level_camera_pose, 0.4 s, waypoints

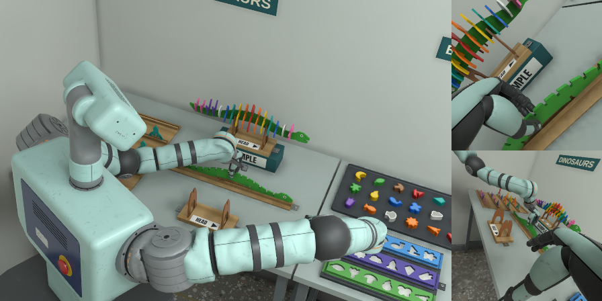R 293 1182 1042, -45 89 2, -29 -17 94, 81, tips 13 -10 103, 18 89 104, 3 90 105. L 117 1299 1419, 0 100 0, -39 0 -92, 14, tips 12 -26 105, 17 -52 106, 4 -53 105. Base. Camera 1354, 5 65 76, 100 -7 0
R573795510455589502471483594081t500500500i500500500m500500500 L529825605500600500461500408014t500500500i500500500m500500500 B500500500

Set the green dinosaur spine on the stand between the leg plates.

R573795510456590503471483594081 L529828605500600500461500408007t500496499i500504499m500501499
